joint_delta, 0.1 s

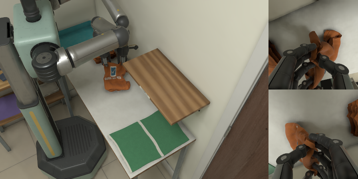R joints 94 -11 -110 99 -72 -5 120, 379 109 912, 10 -2 -100, 18 98 0, 5, tips 0 -14 144, 23 -1 144, 0 8 147, -23 -2 146. L joints 98 20 -119 101 -64 5 -109, 481 90 908, -5 0 -100, -16 -99 1, 4, tips 0 11 144, 23 -2 146, 0 -11 147, -23 2 144. Torso joints 798. Base. Camera 193 -1079 2130, 19 59 -78, 96 -29 1

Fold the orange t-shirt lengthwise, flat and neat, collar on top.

R547522509554500529513496t500512495i500498499m500492496r500496498 L532489512516488528542496t500489495i500505497m500509496r500501499 T498 B500500500
